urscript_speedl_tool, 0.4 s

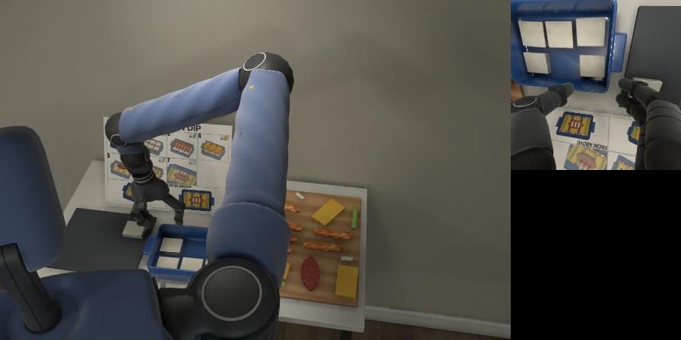R -300 1227 1047, 15 99 -3, -98 15 15, 76, tips 0 -50 176, 15 48 178, -15 48 178. Camera 1332, -1 70 72, 100 2 0

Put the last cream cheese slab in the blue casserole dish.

speedl(in_tool([-0.029, 0.212, -0.005, -0.28, 0.02, 0.01]), a=5)
rq_move(128)
set_thumb([0.000, 0.000, 0.000])
set_index([0.000, 0.000, 0.000])
set_middle([0.000, 0.000, 0.000])
